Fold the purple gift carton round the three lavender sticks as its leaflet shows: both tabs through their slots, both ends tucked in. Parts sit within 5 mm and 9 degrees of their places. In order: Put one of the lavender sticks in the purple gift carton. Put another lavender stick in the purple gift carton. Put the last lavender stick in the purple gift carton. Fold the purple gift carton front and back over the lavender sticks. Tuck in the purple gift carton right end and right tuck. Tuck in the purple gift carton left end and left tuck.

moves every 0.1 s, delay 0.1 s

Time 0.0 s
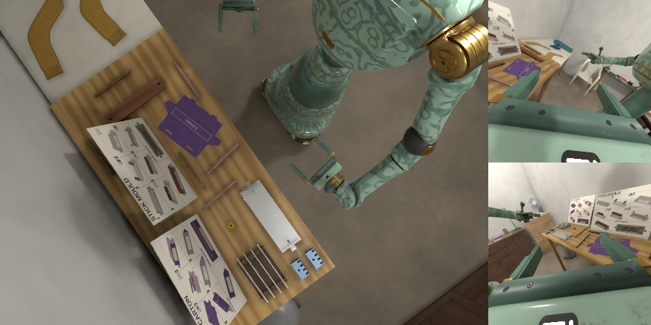C586 R492812387495508400400506506110e551768465 L550807279429507571566472569110e629763285

hold
B501497502
B505489507
B510479513
B514469520
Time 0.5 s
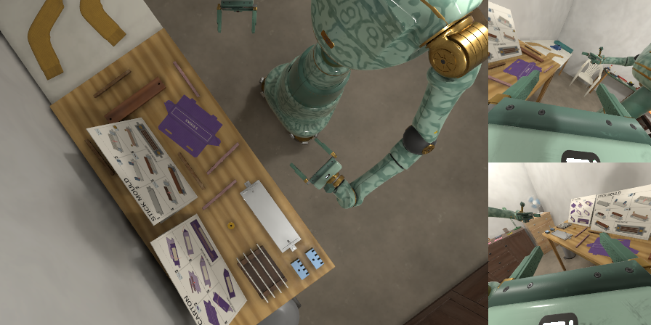C586 R491811387496508400400506504110e548768465 L550807280428506570566472570110e628763286

B519459525
B523452530
B526446535
L499500500 B528442538
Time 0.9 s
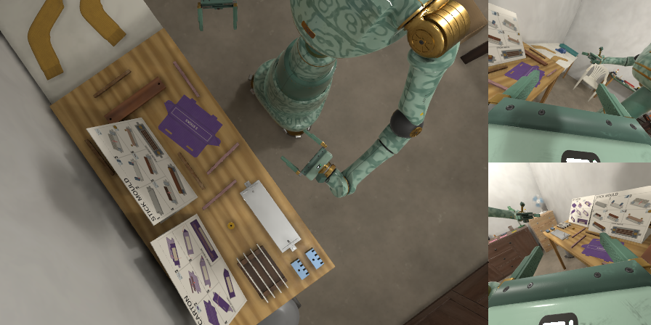C586 R473812390504508400400506497110e527768471 L540807287423507564560472575110e619763298

B529439538
B529438538
B528441537
B527444536
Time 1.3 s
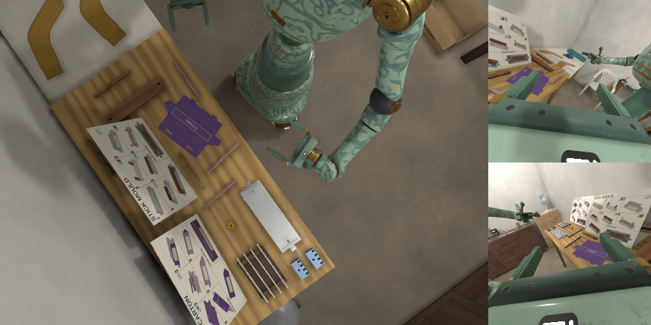C586 R447812390515507401401506485110e494768477 L526807296417507555551472581110e604763315

B523450532
B519458526
B515467520
B511476515
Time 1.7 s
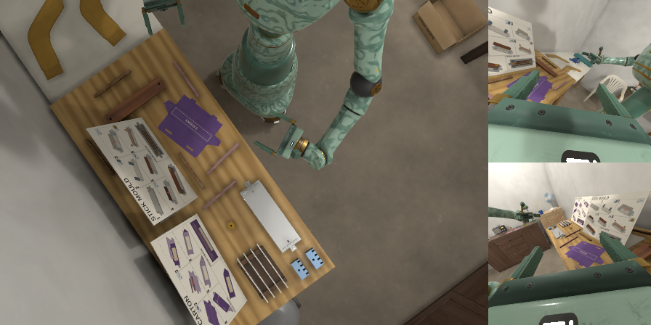C586 R428812389524507403403506477110e465768479 L514807301412507547544472585110e590763328

B506488508
hold
hold
hold
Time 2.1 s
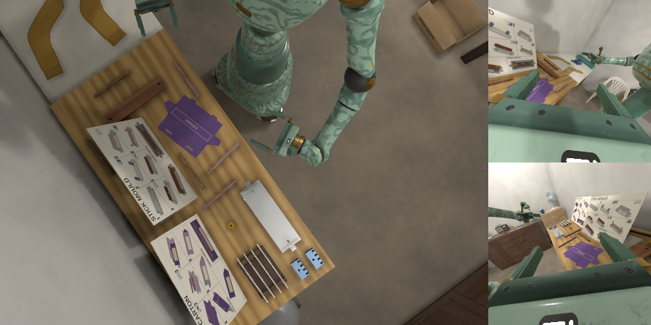C586 R424812388526508404403506475110e456768479 L512807302411507546542472586110e586763332

hold
hold
hold
hold
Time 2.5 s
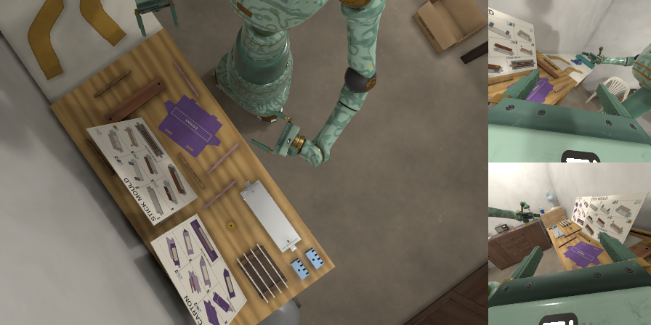C586 R424812388526508404403506475110e456768479 L512807302411507546542472586110e586763332

hold
hold
hold
R501491498503498502460 L495494493499496496460
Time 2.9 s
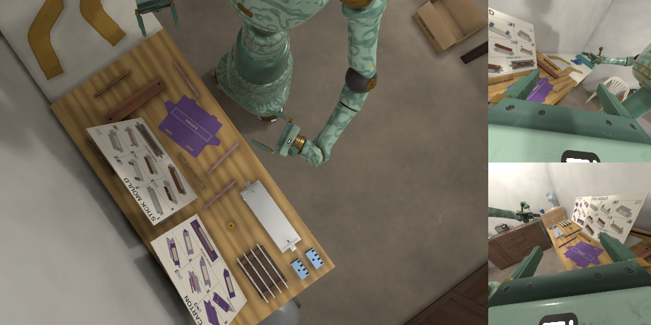C586 R424812388526508404403506475110e456768479 L512807302411507546542472586110e586763332

R502482496507495504460 L491488485499492492460
R503473495511492505460 L488483478498488490460
R503469494513490506467 L486481476497486488474
R502466493513489507500 L484479474497485487500
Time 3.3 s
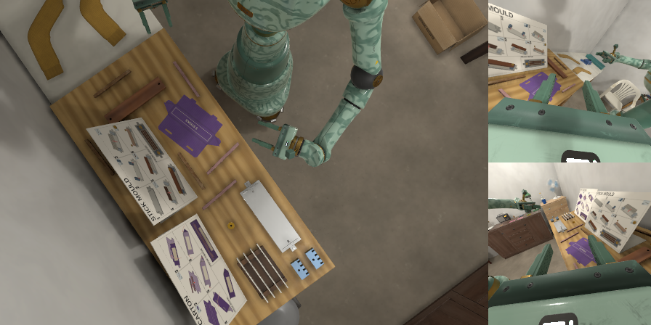C586 R425804386533520408406504467054e453764484 L508802296408518534528470591044e590763334

R502465494513490507500 L484478473497485487500
R502465494514490506500 L485478473498485488500
R502464494514489506500e459475501 L486478473498485488500e503495495
R502465494514489506500 L486479473497485487500e500494491
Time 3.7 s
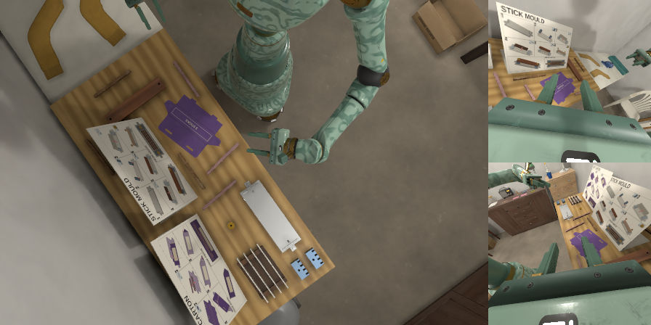C586 R426789383543542420411503454044e438754490 L502794285408537514503470595044e594761334

R502465494513490507500 L486479474497486487500e499492486
R501465494513490507500 L486478474497486487500e496491482
R501466495513490506500 L487478475497486488500
R500470496512491505500 L487478475497485488500
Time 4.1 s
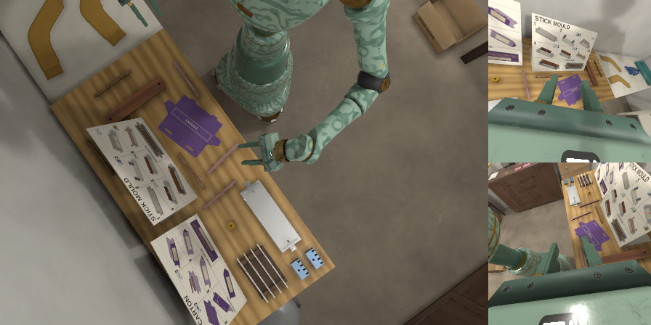C586 R427774380548560437419504442044e420744486 L496785274416554494478476595044e594758329

R500476497509493504500 L487478475498485487500
R500487499505496502500 L488478475498486487500
R500495500 L488478475498486487500
L488478476497486487500
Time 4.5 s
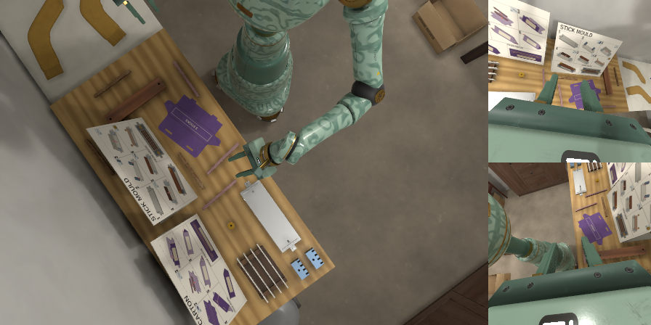C586 R427766379550569448424507436044e410736479 L491776263431568476455485588044e587753319

L489478476497486487500
L490481479498487488500e476475475
L492484483498490491500e481474478
L496490490498494495500e490483487
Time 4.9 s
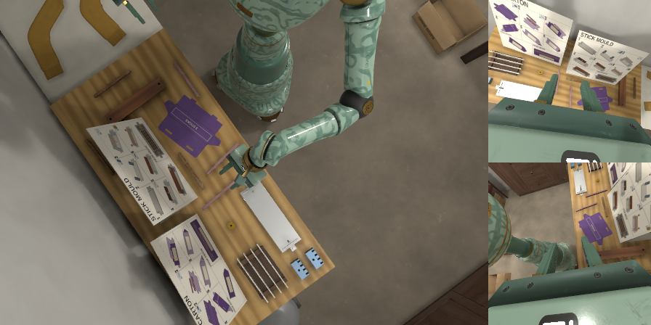C586 R427766379550569448424507436044e410736478 L486768253450578462438497578044e576745308

L500496497e496494495
hold
hold
hold
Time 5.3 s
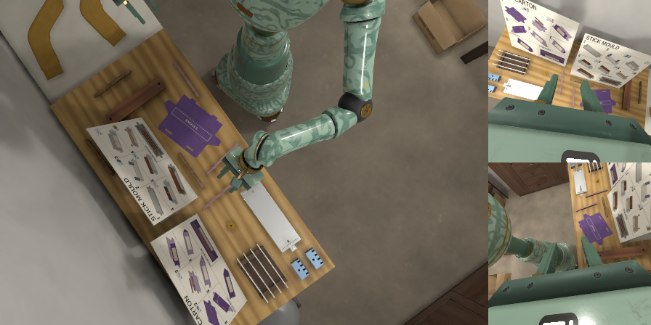C586 R427766379550569448424507436044e410736478 L486766252453579460435500576044e574740305

hold
R500501501 L500500500
R501503501 L500502500
R501506500e497501501 L500506500e501503498
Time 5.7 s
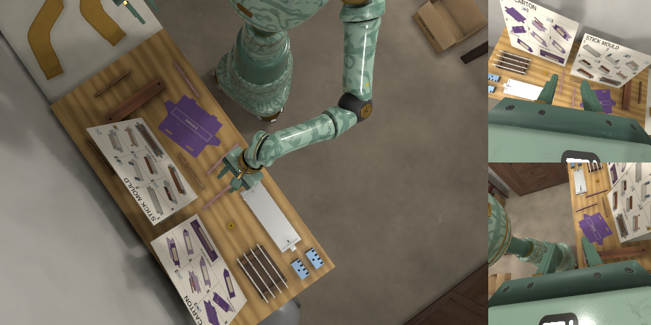C586 R427767379550569448424507436044e410736479 L486766251453579460435500576044e574740305

R500509500e495503501 L500510501e502506496
R499513500e496507501 L501514500e502510497
R500516500e497511501 L500515500e501513497
R501519500e497515501 L500519500e501516497
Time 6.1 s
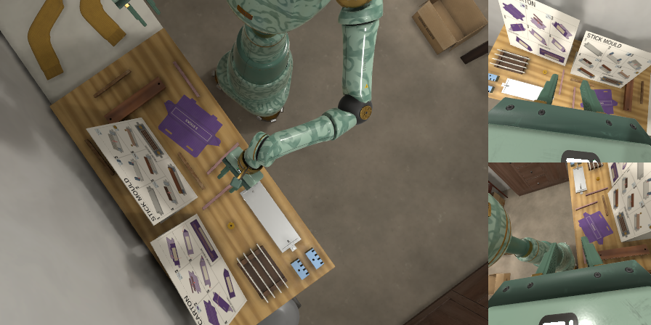C586 R427771379550569448424507436044e409738479 L486771251453579460435500576044e575743304

R501522501e498518501 L500522501e501519498
R500524501e499518501 L501524500e501520499
R500526500e499518500 L501526500e501520499
R500523500e498518500 L500524500e501519499
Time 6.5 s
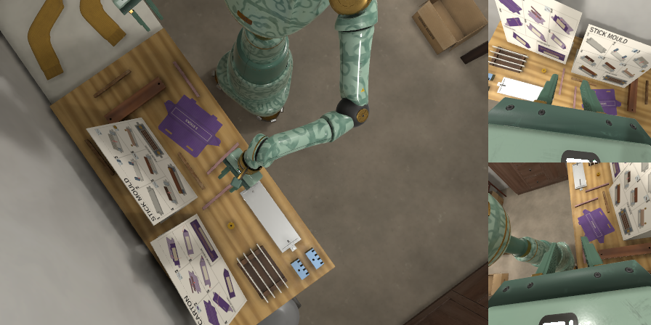C586 R427781379550569448424507436044e408745479 L486781251453579460435500576044e575751304

R500522500e498518500 L500522501e500520498
R500521501e498518500 L500521501e500520498
R500521501e498518500 L500521501e500520498
R500521500e498519500 L500521500e500520498
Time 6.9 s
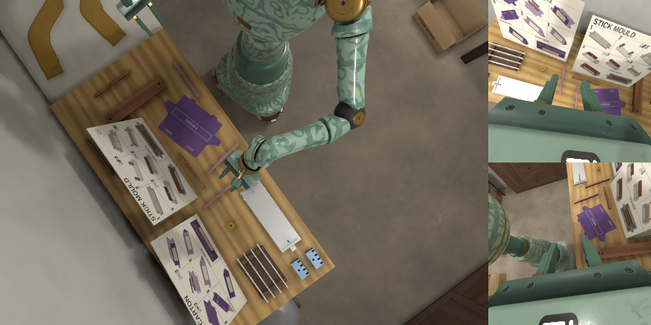C586 R427791379550569448424507436044e407753479 L485791252453579460435500576044e576759303

R501521500e498519500 L501521500e500520498
R501521500e498519500 L501521500501500499500e500520498
R500521500e498519500 L500521500e500520498
R500520500e498519500 L500521500500500500500e501520498
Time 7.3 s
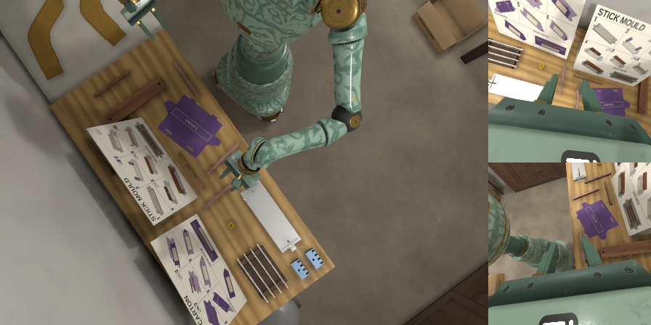C586 R427800379550569448424507436044e407761479 L486800252454579460435500576044e576768302

R500521501e498519500 L500522500e502521498
R500523501e498519500 L501523500e501522498
R500523500e498519500 L500522500e501522498
R500521500e498518499 L500520500e501521498
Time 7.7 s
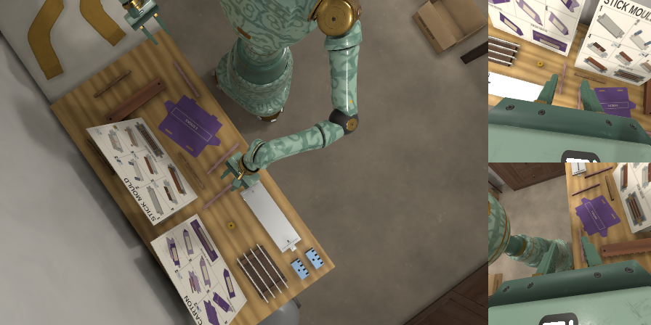C586 R427809379550569448424507436044e406769480 L486810251454579460435500576044e577777301

R500520500e498518500 L500520500e501520498
R500520500e498518500 L501520500e501520498
R501520500e497517500 L501520500e501520497
R501522501e497518500 L500522500e501521497
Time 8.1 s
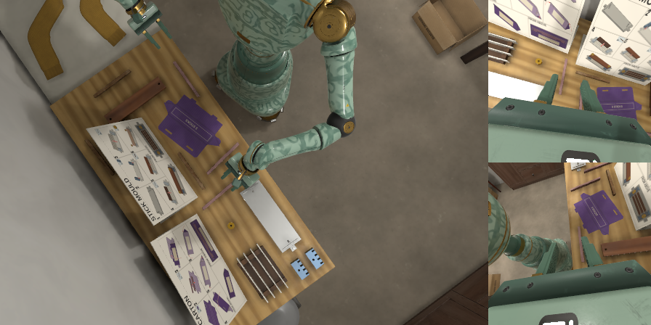C586 R427818379550569448424507436044e405776479 L486818251454579460435500576044e577785301

R500523501501500500500e497519500 L500524501e501522497
R500522500e497519499 L500522501e501522497
R500522500e497518499 L500522500e500522497
R500521500e497517500 L500521500e500521497
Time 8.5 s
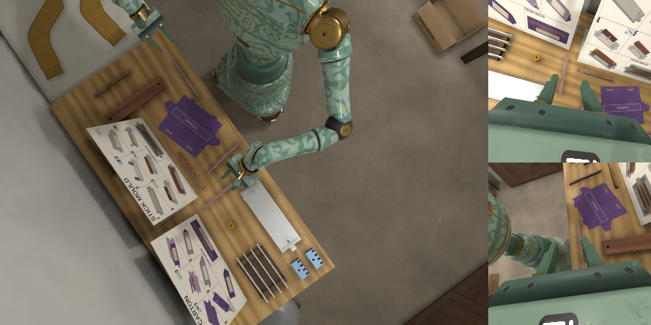C586 R427828379550569449424508436044e404784479 L486828252454579460435500576044e578794299

R500521500e498517500 L500521500e501521497
R501520500e497516500 L501520500e501521497
R501521500e497515500 L500521500e501521497
R500521501e497515500 L500521501e501520497
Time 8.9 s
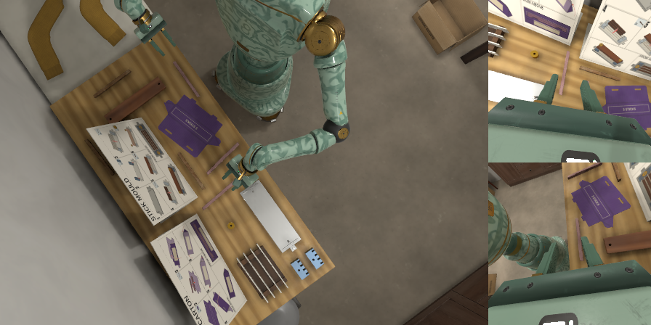C586 R427837379550569448424508436044e403791479 L486837251454579460435500576044e578803298

R500521501e497515500 L500521501e501520497
R500520500e497515500 L501520500e501520496
R500519500e496514499 L500520500e501520496
R500520500e496513500 L500520500e501520496
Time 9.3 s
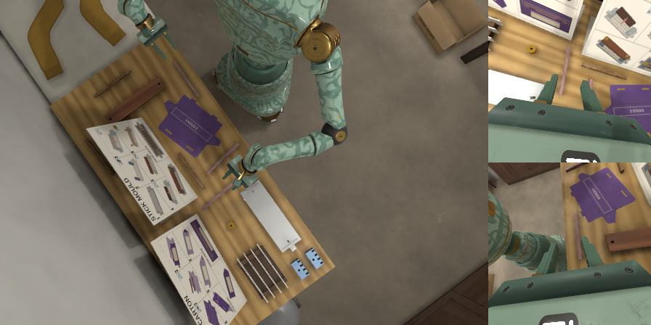C586 R427846379550569449424508436044e401798479 L486846251454579460435500576044e578812297

R500521500e496512499 L500520500e501521496
R501521501e496512499 L500520500e501521496
R500521500e496511499 L500521500e501521496
R500520500e495510499 L501520500e501520496
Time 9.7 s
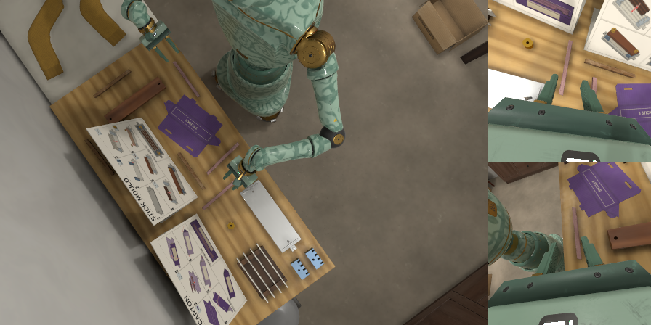C586 R427854379550570449424508436044e399803479 L485855251454579460435500576044e579821295

R500519501e494508498 L501519501e502520496
R501517501e493503497 L500517501e501519495
R501515500e491496495 L500514500e501518494
R500511500e492493495 L500510500e501513495
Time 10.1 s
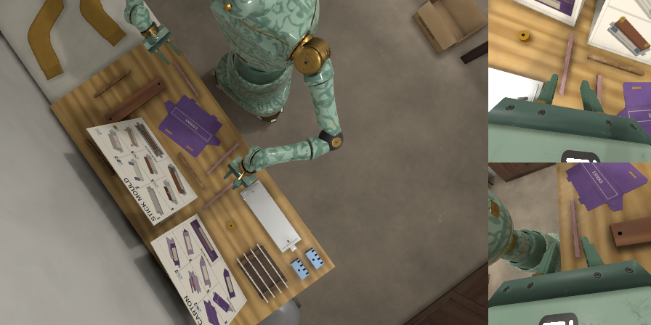C586 R427862379550570449424508436044e397806478 L485863252454579460435500576044e580829293

R500507500499500500500e495494497 L500507500e501508497
R501503501e498496499
L501501501
hold
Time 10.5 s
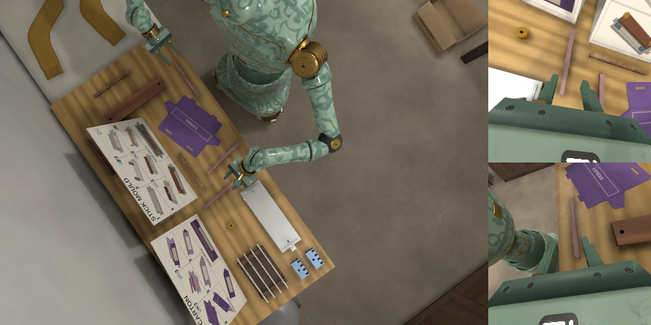C586 R427865379550569448424507436044e395803476 L486865251454579460435500576044e580833292

hold
hold
R503506495500500500496e507533504 L496506496500500500496
R507512489 L492512491
R511519481 L487520486500499500500
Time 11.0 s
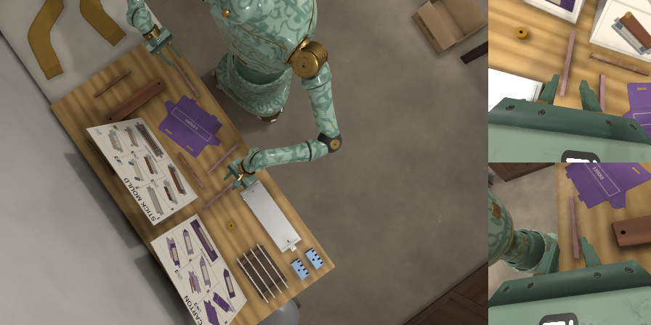C586 R428866378550569448424507436040e396808477 L485866250454579460435500576040e579833292

R514524476 L484525482
R513523477 L486524484
R511519482500500501500 L489520488
R507515490 L493515492500499501500
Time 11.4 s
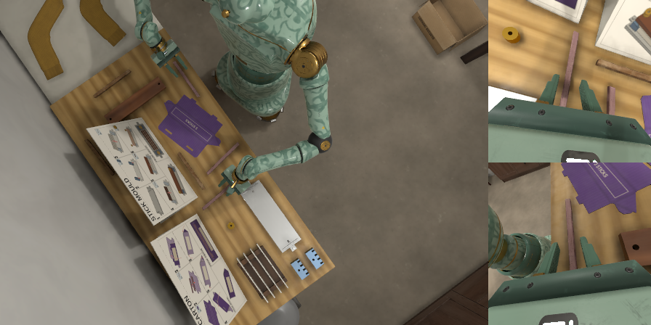C586 R433876369551569448424508436040e399831470 L479876244454579460434500575040e572838292

R505513494 L495513496
R502508497 L498508498
hold
R501503500
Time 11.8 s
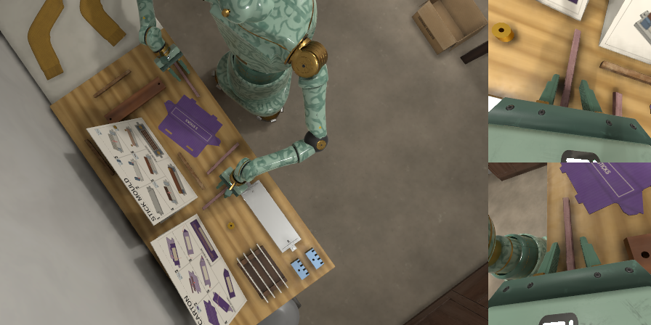C586 R434879366550569448424506436040e401837467 L477880242454579460434499575040e568841293

R501503500501500500460 L500500500500500500460
hold
R502503500501500499500
L500500500
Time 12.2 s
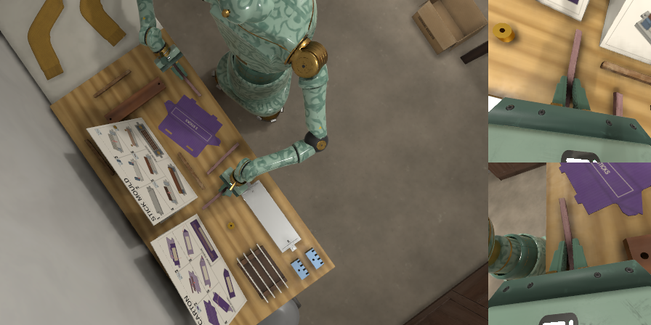C586 R434880366549570448424506436012e401837467 L477880242454579459434499575012e568841293

R502501501 L500499500
R502492501 L500490500
R501480500 L500478500
R500465495500498500500 L498465504499503500500
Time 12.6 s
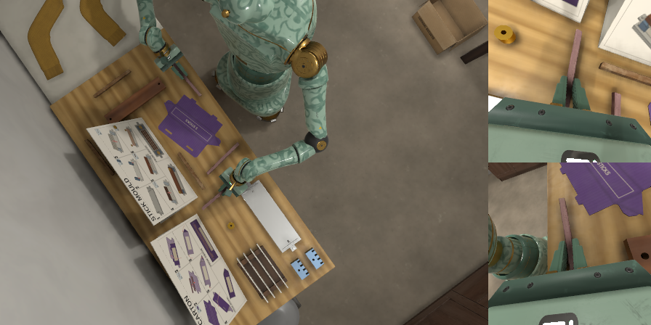C586 R435878366550570448423507436012e401837467 L477878242454579459434499575012e568840293

R501459488499496500500 L496460509500507500500
R503468472498493501500 L493469515500513500500
R504484456497490502500 L490483520500517500500
R504496448497488503500 L488493522500519500500
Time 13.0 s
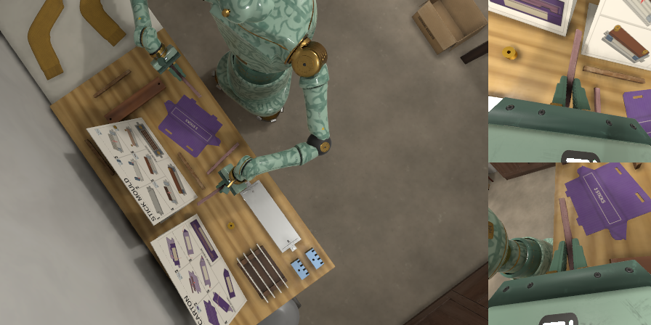C586 R435864358553569451428505430012e396836458 L475864247449578465444500583012e570834289

R504503447497489503500 L488497522500519500500
R504509448498493502500 L489499523500519500500
R503514452498496502500 L490500524500519500500
R502514462 L490499523500519500500
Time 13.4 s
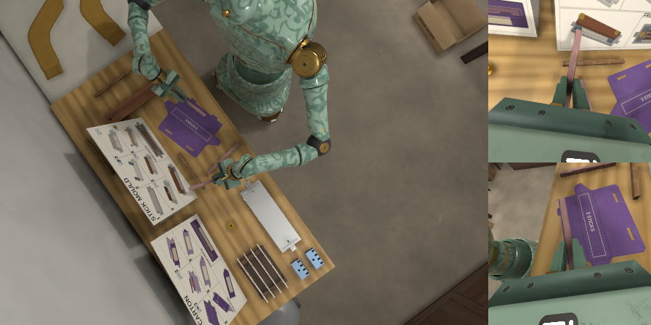C586 R437866335558569457439501421012e396843432 L469863256441579480469500595012e569833289

R501512473 L489499524500519500500
R500507486 L489500524500519500500
R499503496500501500500 L490500524500519500500
L490500524501519500500
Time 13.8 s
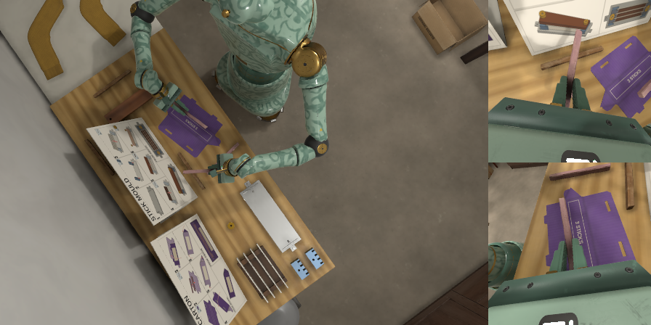C586 R438870325557570456440500420012e398845420 L465863265438579497496501600012e567832288

L491500524500519500500
L491499523500519500500
L491500523500519500500
L490500523500519500500
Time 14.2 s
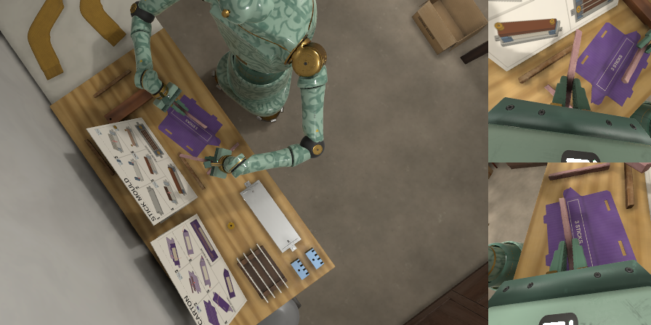C586 R438870326557570456439500421012e398845420 L461863275440579515524500597012e563831287

L490501525500519500500
L490501527500519500500
L489504530500518500500
L485508535500515500500
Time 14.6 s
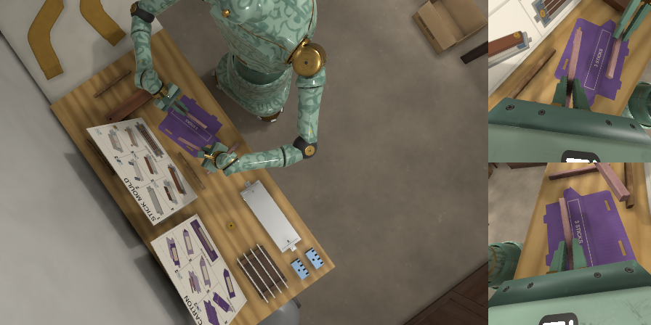C586 R438870326557570456439500421012e398845420 L456864286446578531550500587012e556831286

L482514540500511500500e478512507
L483514535e482514508
L488511526e488511507
L494505513500500500500e494506504
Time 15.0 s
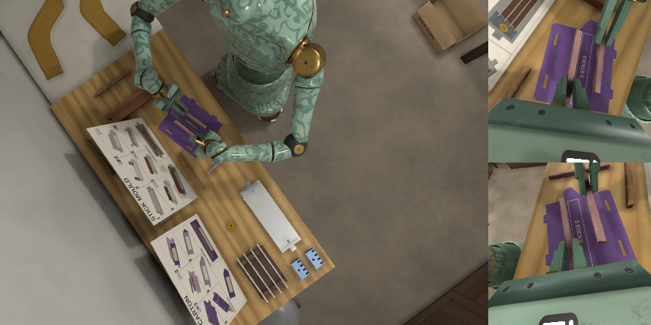C586 R438870326557570456439500421012e398845420 L449869300451579538561500579012e547834288

hold
hold
hold
hold
R504505495500501500500 L497506507
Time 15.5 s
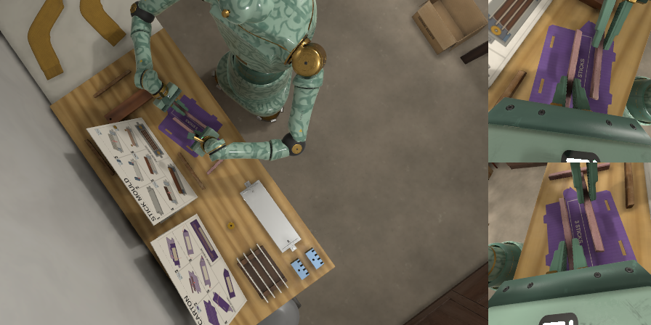C586 R438870326557570456439500421012e398845420 L448870302451579538561500579012e546836289

R507512489 L494512514
R508515487500501500500 L493516516
R507514489499502500500 L493515514
R505513493 L495514510
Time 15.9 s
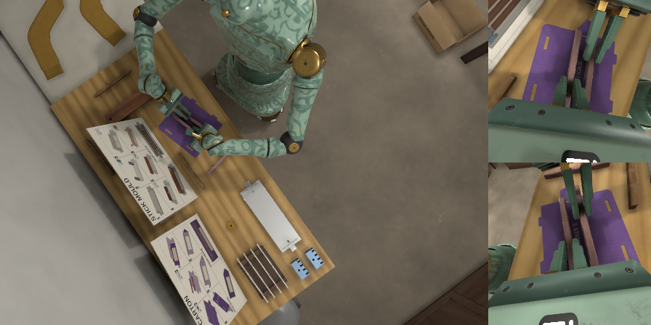C586 R440875321557570456438500421012e401847417 L445876307451579538561500579012e544839291

R503511496500500500510 L497512506500500500510
R502506499500500500507 L499507502500500500507
R501502500
hold
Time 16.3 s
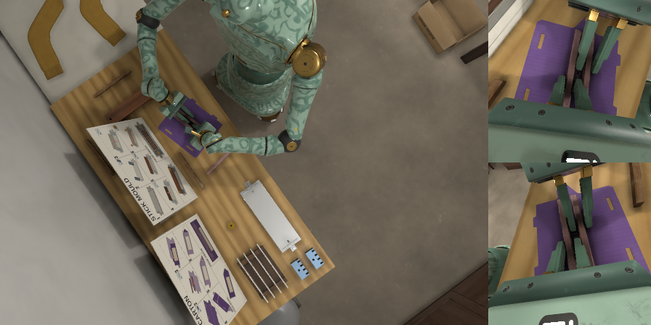C586 R441879320556569455437500422019e403849416 L444880309451579538561500579019e543841293

R500499500 L501498500
R500495500 L503490498
R501490501 L507480496
R501487500e499498497 L519473493
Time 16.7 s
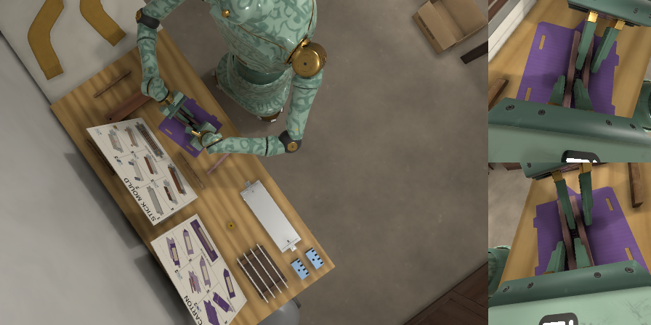C586 R441878320556569455437500422019e403849416 L445877309451579538561500579019e543840292

R502487497e500498494 L531471491
R501491493e501497491 L536477490500495500500
R500495490500500500537e501497489 L536484490500489499525
R500499490e502499490 L529492491501485498500
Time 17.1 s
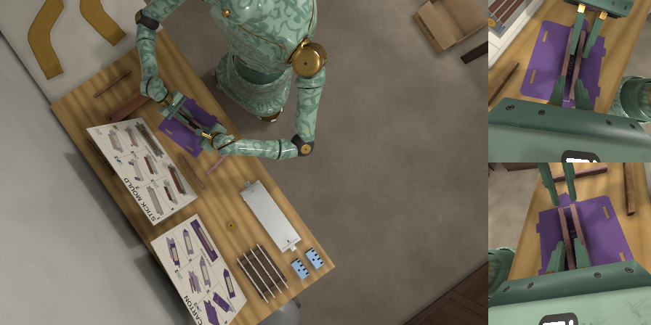C586 R442874318556569455437500422020e402848414 L457867305449579535557500582019e554836288

R501502492 L522496491501483498500
R502506494 L517498492501481498500
R504509496500500501500 L515499493501481498500
R505511497 L514501493500481498500
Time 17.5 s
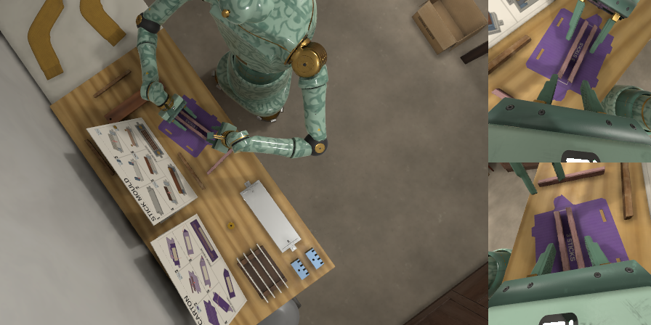C586 R442876315556569455437500422056e403848411 L466865301444580522534498594044e567835289

R504510498500500500492 L513501493500482498500
L512501494500482498500
R500502500500500500492 L512501494501482498500
L513501493500481498500
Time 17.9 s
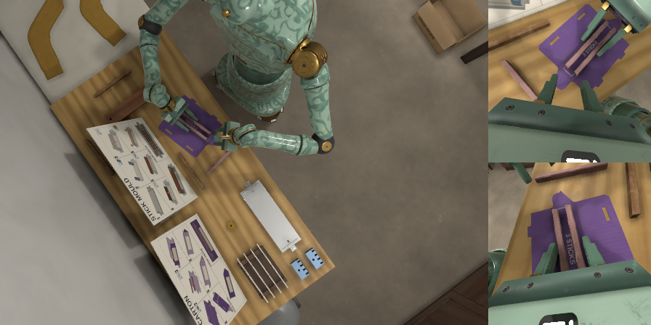C586 R443879314556569455438500422041e405850410 L472866298443582506507497600044e573835291

R500499501500500500494 L513501493500481498500
R501499501 L513501494500481498500
R500499501500500500495 L513501494501481498500
R500500500 L513502494501482498500
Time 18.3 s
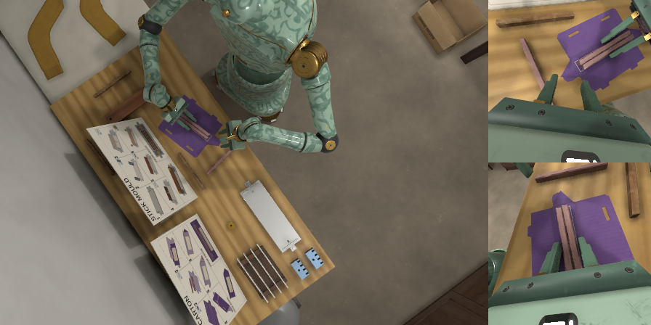C586 R443879314556570455438500422030e405849410 L477866295446583491479497598044e577835292

R500500500500500500496 L513502493500482498500
L513501494500482497500e501492496
L513501495500481497500e500473486
L513501495500482498500e498455479
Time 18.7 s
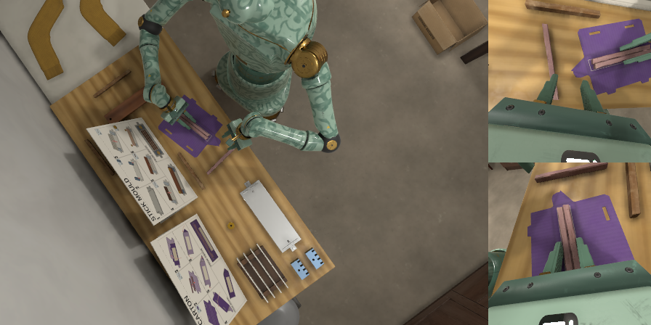C586 R443879314556570455438500422027e405849410 L483867293453585477454498589044e578834292

R500499501500500500511 L514502494500482498500e495449479
L514501494501483498500e492455484
L512501496501485498500e490463488
L508501498501491498500e493477493
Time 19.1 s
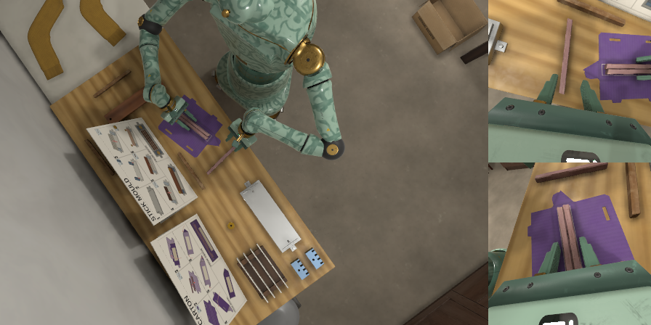C586 R443879314556570455438500422038e405849410 L488868290462586466433499574044e577815284

L503500499
hold
R501500500
hold
hold
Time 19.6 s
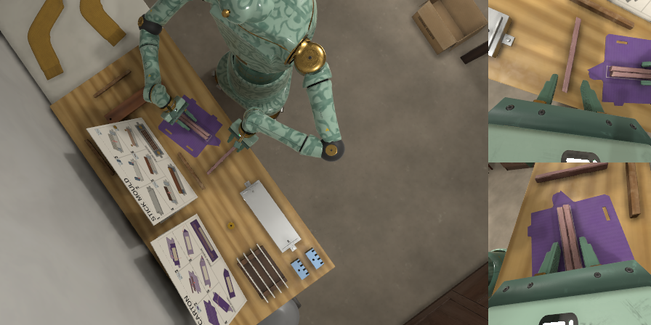C586 R443879314556570455438500422038e405849410 L489868290465587465429500570044e575810283

hold
R500488500 L497504496500500500496
R500477501500501500500 L492509491
R501473504502506501500 L486514486
R502477508505512501540 L482518482500499500500
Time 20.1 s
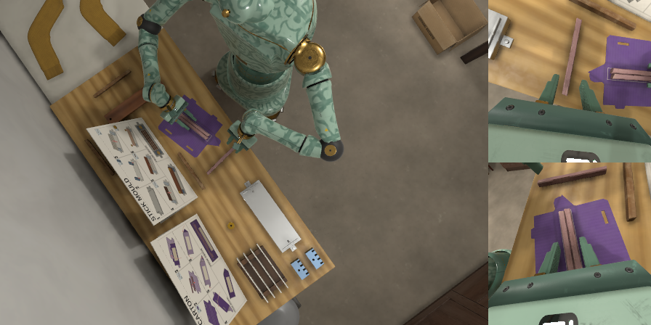C586 R443874314556570455437500422038e404848409 L488870288465587465429500570040e574811282

R503485511506516500540 L484517484
R503493512507517500540 L488515488
R504498513508517501526e501505507 L492513492
R504500513508517501500 L495512495500500500460
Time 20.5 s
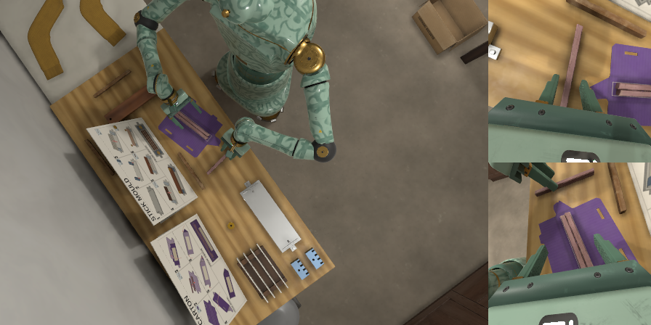C586 R444868318545574450422506437089e402847412 L481877281465587465428500570040e568815282

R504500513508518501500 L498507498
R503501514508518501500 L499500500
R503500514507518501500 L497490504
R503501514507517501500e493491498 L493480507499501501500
